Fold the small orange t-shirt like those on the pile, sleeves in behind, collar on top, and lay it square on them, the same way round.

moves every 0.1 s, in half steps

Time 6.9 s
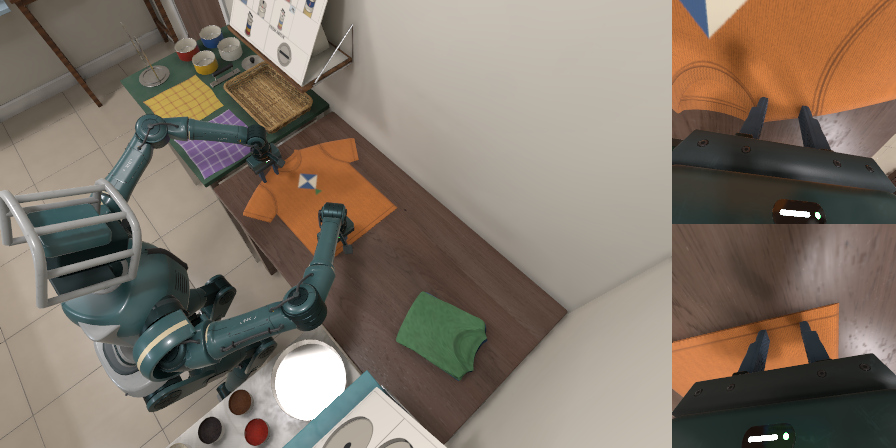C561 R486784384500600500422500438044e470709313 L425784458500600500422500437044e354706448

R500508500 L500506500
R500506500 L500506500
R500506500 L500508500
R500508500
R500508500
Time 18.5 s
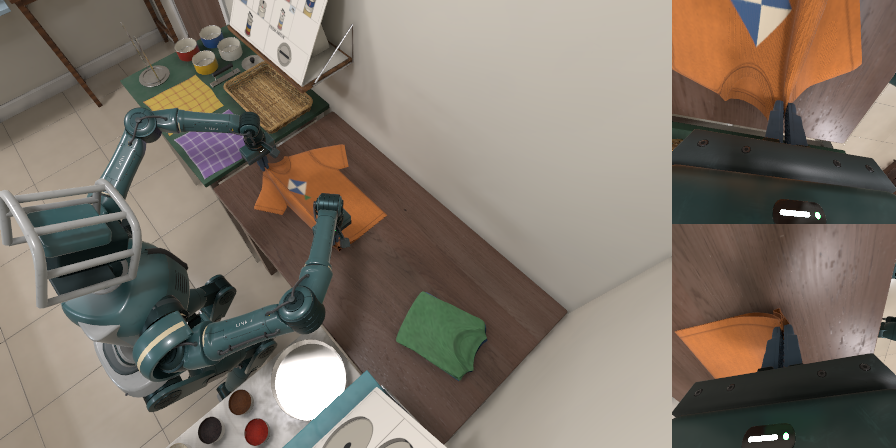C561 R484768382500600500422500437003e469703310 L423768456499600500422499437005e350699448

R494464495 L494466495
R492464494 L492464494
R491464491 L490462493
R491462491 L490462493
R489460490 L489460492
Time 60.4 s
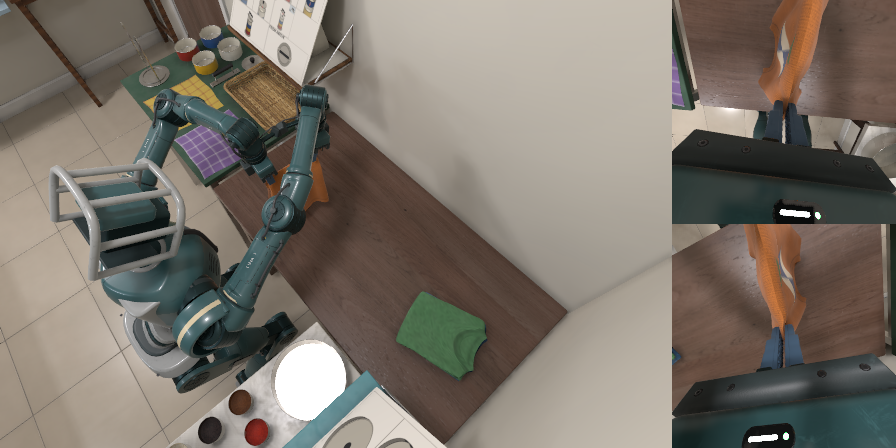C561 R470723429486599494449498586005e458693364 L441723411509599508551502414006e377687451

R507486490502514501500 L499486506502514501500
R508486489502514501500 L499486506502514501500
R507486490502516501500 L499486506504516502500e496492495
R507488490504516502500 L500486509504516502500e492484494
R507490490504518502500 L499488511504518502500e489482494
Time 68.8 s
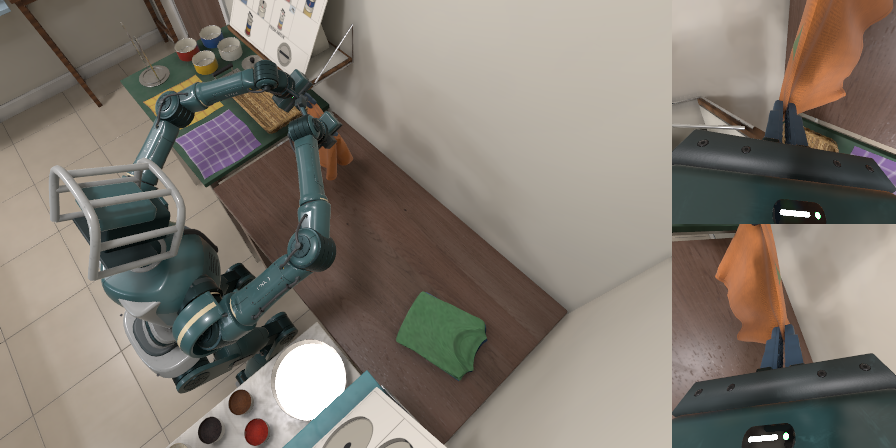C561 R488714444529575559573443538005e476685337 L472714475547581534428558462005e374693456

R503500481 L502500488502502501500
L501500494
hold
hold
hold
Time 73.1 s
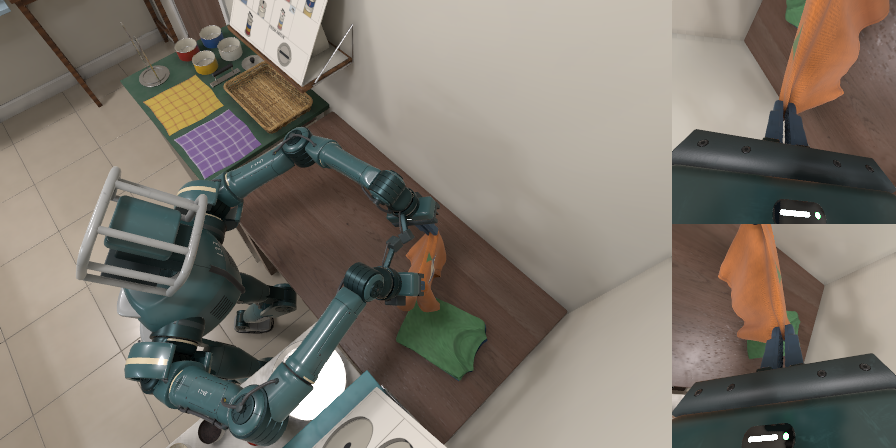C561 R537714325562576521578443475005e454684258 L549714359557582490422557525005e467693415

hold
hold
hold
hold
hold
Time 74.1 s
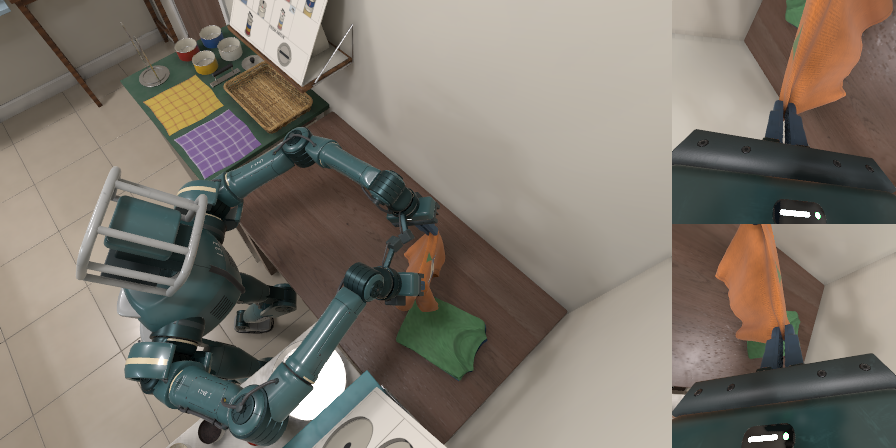C561 R537714325562576521578443475005e454684258 L549714359557582490422557525005e467693415

hold
L499500502
R500500504 L499500506 B500500498
R499500511500498500500 L498500512500498500500 B500500495
R500498518500496500500 L496500520500496500500 B501500492
R500498522500496500500 L494500524500496500500 B501501490
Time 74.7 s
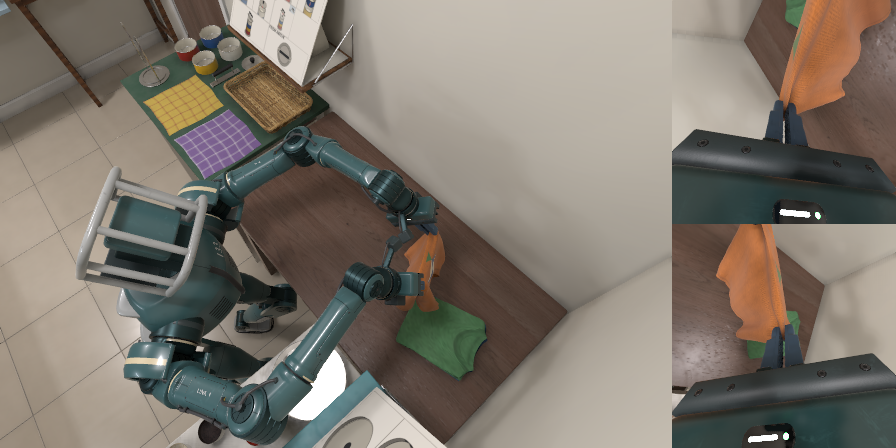C561 R537714325562576521578443475005e453685258 L548714359557582490422558525005e468693416

R499500527500496500500 L495500531500494500500 B501501487
R498500533500494500500 L492500537502494501500 B501501484
R499500536500492500500 L490498540503494499500 B501501482
R499500540500492500500 L490500545501492498500 B502501481
R499500545501492498500 L490500549500490500500 B502501479
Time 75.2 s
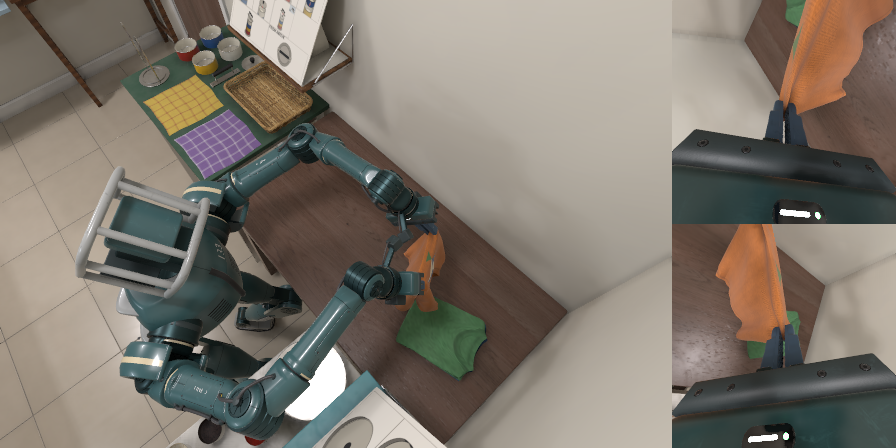C561 R537714326562576521578443476005e452685261 L548714359558581490423558525005e471694419

R500498547501492498500 L489500551500490500500 B502500478
R501498546502492501500 L489500551502492501500 B501500477
R498498546502492501500 L488500553502492501500 B501501477
R499500549500490500500 L487502554500490500500 B502502477
R499500549500490500500 L488500553500490500500 B502501477
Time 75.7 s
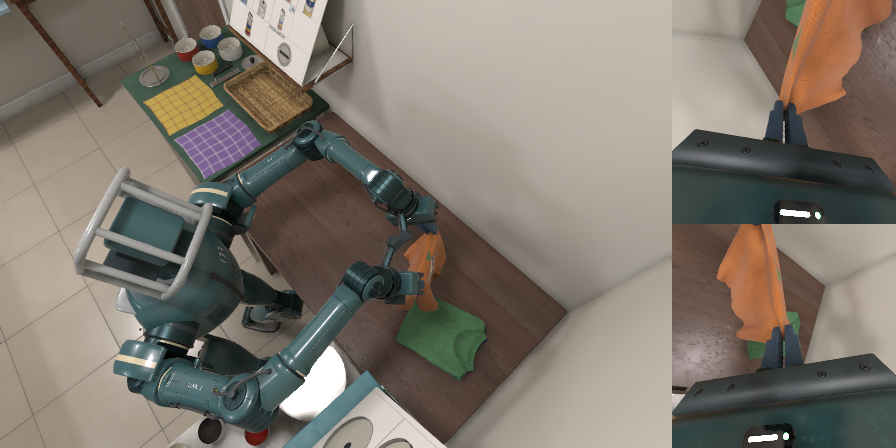C561 R537714326562576521578443475005e449686264 L548714359557581491422558525005e475695422

R499500545500492500500 L490500549500492500500 B502501478
R499500540501492498500 L489498546502492501500 B502501479
R498500542501492498500 L489500546502492501500 B502501480
R500500538500494500500 L492502541500492500500 B501500482
R499498531500494500500 L490500536500494500500 B501500484
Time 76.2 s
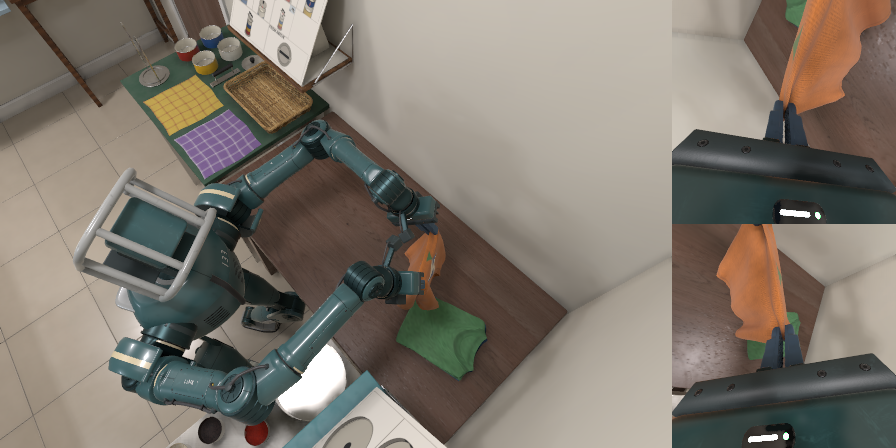C561 R537715326562575521578443476005e447687266 L549714359557582491422557525005e479696424

R499498529 L492498532500494500500 B501501486
R500500522500496500500 L496500525 B501501489
R500500518 L497502519500498500500 B501500491
R500498509500498500500 L496500512502498501500 B500500494
R500498504 L499500506
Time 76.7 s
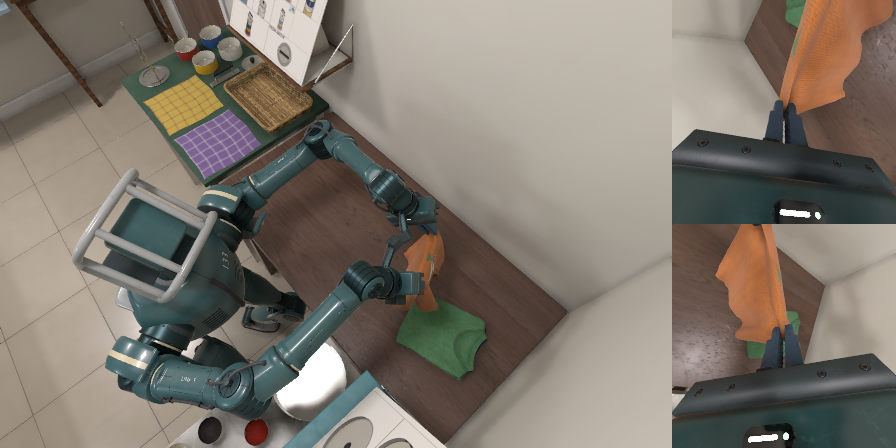C561 R537714325562576521578443475005e445688268 L549714359557582490422557525005e481697424

L500500504
hold
hold
R500500500
hold
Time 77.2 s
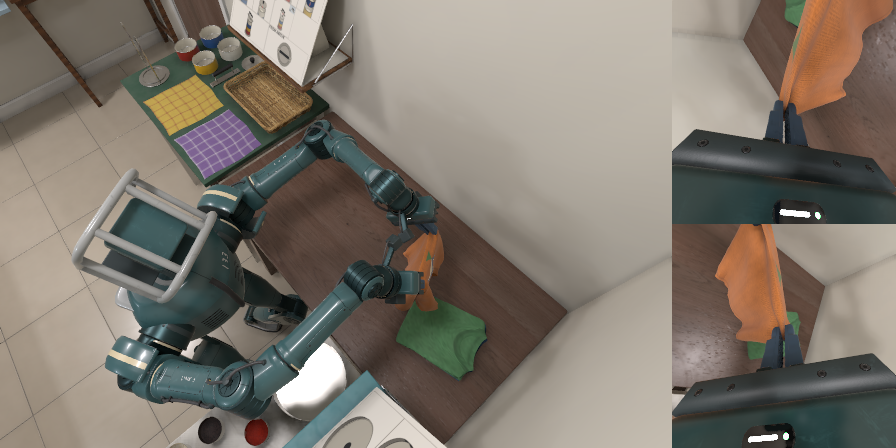C561 R537714326562576521578443476005e445688268 L549714360557582491422557525005e481697425

hold
hold
hold
hold
hold
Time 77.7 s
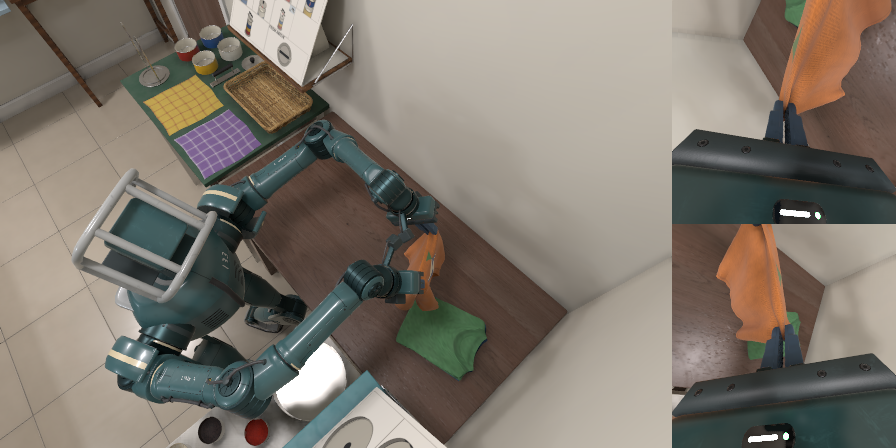C561 R537714326562576521578443476005e445688269 L549714360557582491422557525005e481697425

hold
hold
hold
R503500495 L504500497
R505500491499502497500 L506500492499502497500
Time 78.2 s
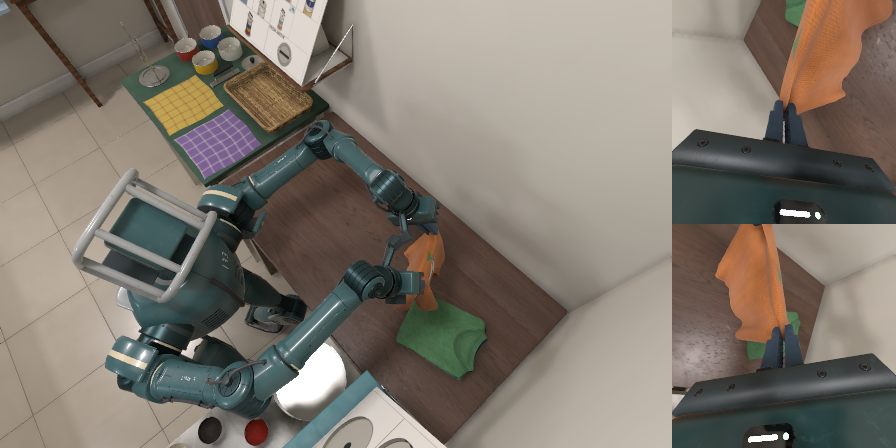C561 R537714326562576521578443476005e445688268 L549714359557582491422557525005e481697424

R507500488497504496500 L508500489498504495500
R507498488496506495500 L509500487498504495500
R507498486496506495500 L512500486498504495500
R508500484497504494500 L516500483498504495500
R509500482497506494500 L516500482497504494500
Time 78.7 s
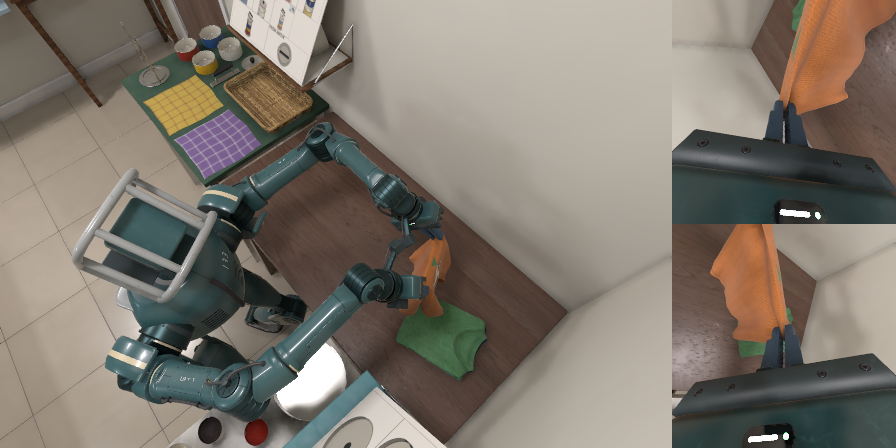C561 R540714322566573516574438474005e445687268 L552714355560579487426561527005e482698423

R512500481497506494500 L515500481497504494500
R513500480495506493500 L516500479497506494500
R514500478495508493500 L518502478496506491500
R514500478495508493500 L519502476496506491500
R514500478495508493500 L520502474496506491500
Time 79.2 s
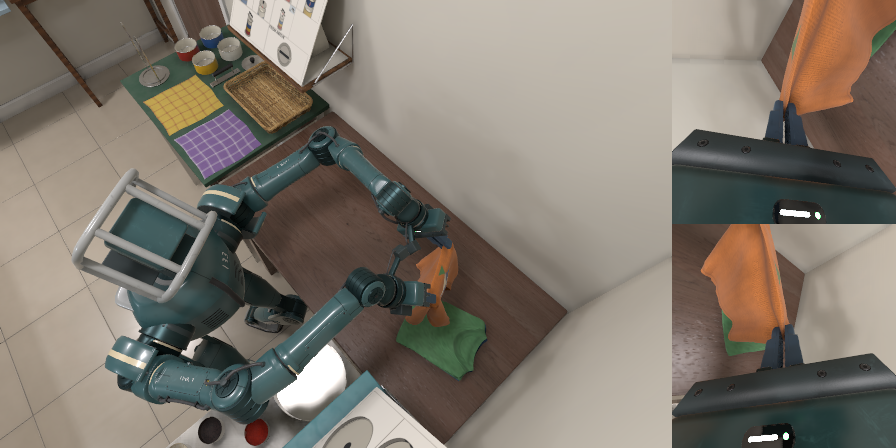C561 R543715317571570509569433473005e444687267 L556715349564574481431567528005e484699421

R516500474495508493500 L521500473496506491500
R517500473493508492500 L523500474496506491500
R518502474493508492500 L523502474496506491500
R518502474494508490500 L523502474494506490500
R518502474494508490500 L524502472494506490500
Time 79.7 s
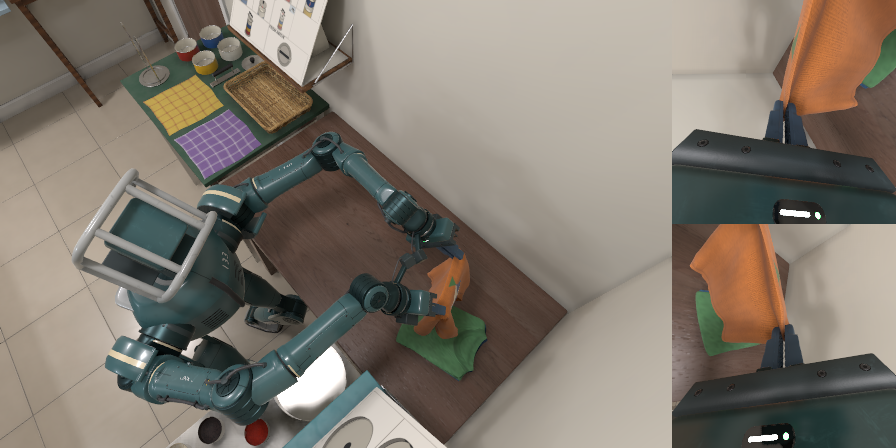C561 R547715310576565500562427473005e444687267 L562715342569568474438573528005e486701417

R518502474493510492500 L524502472494506490500
R520502474493510492500 L524500472494506490500
R521502473494508490500 L526500473494506490500
R521502473492508489500 L527502471494508490500
R521502473493508492500 L527502471494506490500
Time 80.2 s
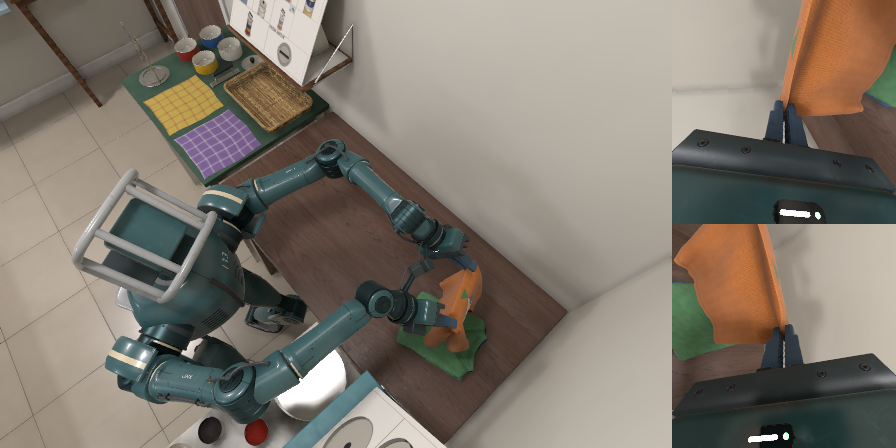C561 R553716302581557488553420474005e445687268 L569715333572560465447580527005e488703413

R522502475493508492500 L527502471494506490500
R523502474494508490500 L527504471494506490500
R523502474492508489500 L526504473494506490500
R520502474492508489500 L526504473494506490500
R520504474493508492500 L525502475494506490500
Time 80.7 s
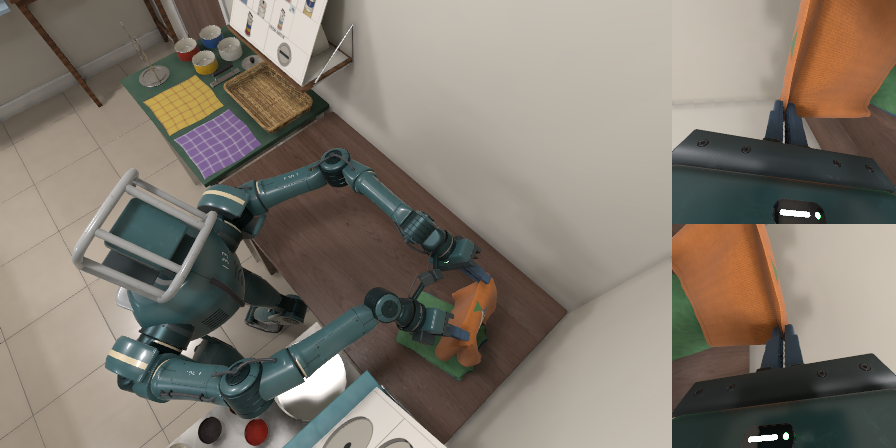C561 R559716295584549479544414476005e447690270 L576716326575551458455586525005e490706407

R522504475493506492500 L525504475494506490500
R521504477493506492500 L525504475494506490500
R519504476494508490500 L524504476494504490500
R519504476496508491500 L522504475494504490500
R520506479495506493500 L521504477495504493500
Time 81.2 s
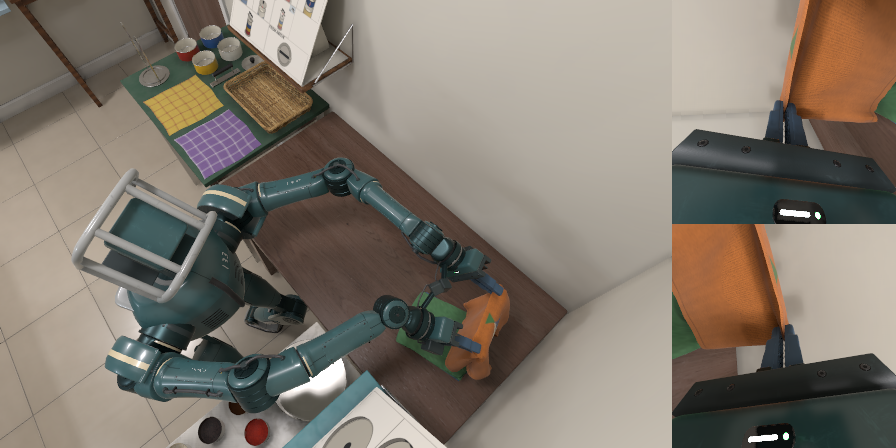C561 R565718289586542471537410478005e449693272 L582718319577542452464591522005e492710402

R517504480495504493500 L520504479495504493500
R515502481495504493500 L519504481495504493500
R516502483495504493500 L516504482495504493500
R516502483495506493500e509522509 L516504483497504494500
R513504484496504495500 L515504485497504494500
